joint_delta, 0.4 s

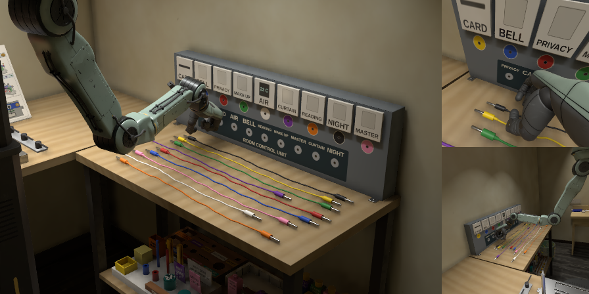R joints -15 23 79 13 -60 18, 711 258 849, -2 41 -91, 100 6 0, 11, tips 22 35 129, 23 78 130, 8 52 90, -13 48 80. Torso joints 666. Camera -502 -1263 1620, 60 70 -39, 76 -66 0

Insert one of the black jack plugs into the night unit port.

R490512448500540498497t500503499i501497499m500501500r500501500
